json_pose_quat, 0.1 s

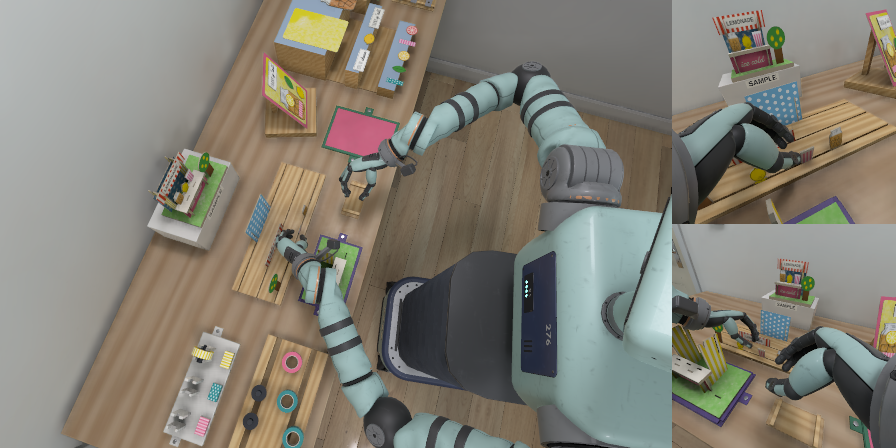R 419 -241 964, 10 63 -77, 99 -15 0, 21, tips 13 23 104, 18 56 105, 3 56 105. L 548 -139 886, -3 -59 -81, -99 15 -7, 15, tips 12 -25 105, 18 -53 105, 4 -53 105. Base. Camera 415 85 1809, 4 -28 -96, -99 -15 0
{"right": {"position": [0.419, -0.241, 0.964], "rotation": [0.222, -0.712, -0.614, -0.260], "gripper": 0.021, "thumb": [0.013, 0.023, 0.104], "index": [0.018, 0.056, 0.105], "middle": [0.003, 0.056, 0.105]}, "left": {"position": [0.548, -0.139, 0.886], "rotation": [0.213, 0.612, -0.728, 0.226], "gripper": 0.015, "thumb": [0.012, -0.025, 0.105], "index": [0.018, -0.053, 0.105], "middle": [0.004, -0.053, 0.105]}, "base": [0.000, 0.000, 0.000]}

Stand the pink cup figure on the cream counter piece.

{"right": {"position": [0.419, -0.242, 0.964], "thumb": [0.013, 0.022, 0.104], "index": [0.018, 0.057, 0.105]}, "left": {"position": [0.550, -0.143, 0.882], "rotation": [0.236, 0.621, -0.721, 0.199], "middle": [0.004, -0.054, 0.105]}}
